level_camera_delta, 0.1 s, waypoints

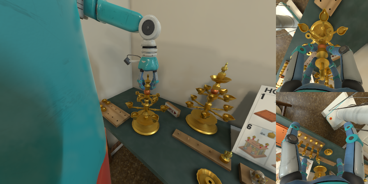R 248 167 -122, 0 100 0, -57 0 82, 126, tips 0 -73 123, 72 0 123, 0 72 123, -72 0 123. L 43 173 382, 0 100 0, -63 0 78, 32, tips 0 23 123, 24 0 123, 0 -23 123, -23 0 123. Base. Head 60 28. Camera 418, 0 47 88, 100 0 0

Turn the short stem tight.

R500500501500500500500 L499501500500421500501t500499500i500500500m500500500r501500500 B500500500 E498501
